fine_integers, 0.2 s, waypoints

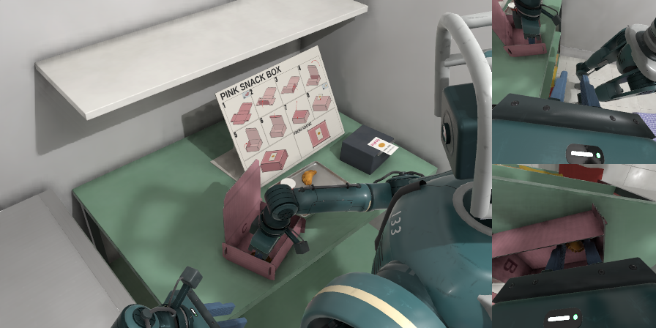R 449 -36 820, 20 5 -98, -26 97 0, 33. L 303 200 988, -14 -81 -57, -98 17 0, 26. Base. Camera -37 512 1727, 54 -55 -64, -71 -70 0
44914,-3556,82024,-3782,29133,415,3335,30305,20001,98818,14719,-17588,7733,2600,0,0,0

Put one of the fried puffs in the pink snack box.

44825,-3613,82067,-3786,29129,413,4835,30304,19999,98816,14717,-17590,7737,2600,8,14,1
